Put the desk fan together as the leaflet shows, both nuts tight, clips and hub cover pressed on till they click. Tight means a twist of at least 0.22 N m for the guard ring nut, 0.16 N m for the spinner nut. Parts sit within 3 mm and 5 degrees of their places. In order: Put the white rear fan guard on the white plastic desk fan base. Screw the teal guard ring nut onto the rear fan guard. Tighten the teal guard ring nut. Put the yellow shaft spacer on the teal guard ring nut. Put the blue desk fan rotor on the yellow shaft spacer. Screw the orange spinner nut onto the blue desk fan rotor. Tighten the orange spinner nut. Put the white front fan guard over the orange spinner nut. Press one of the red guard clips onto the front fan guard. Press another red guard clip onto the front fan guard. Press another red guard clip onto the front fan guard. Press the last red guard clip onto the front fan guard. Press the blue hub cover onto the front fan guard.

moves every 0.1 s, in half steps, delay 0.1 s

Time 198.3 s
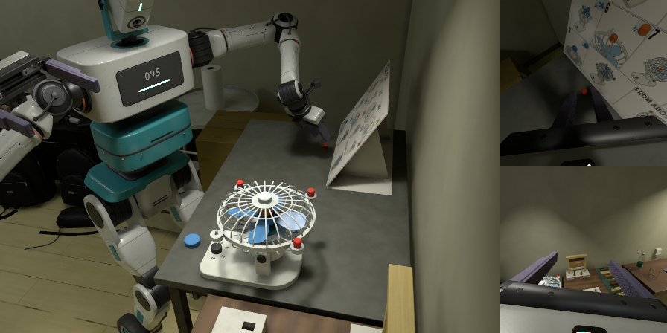C533 R423568406586515450449514415128e340626424 L553679568543581540568500427035e524596610

L516532515500498500500
L518540518
L518540516e499518508
L511530513e499516508
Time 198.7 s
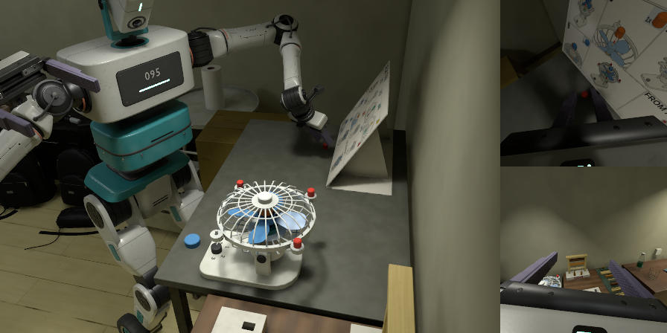C533 R423568406586515450449514415128e340626424 L557687572543581541569500427035e524599611

L507518507e498508502
L504508502e496502502
hold
L500500500
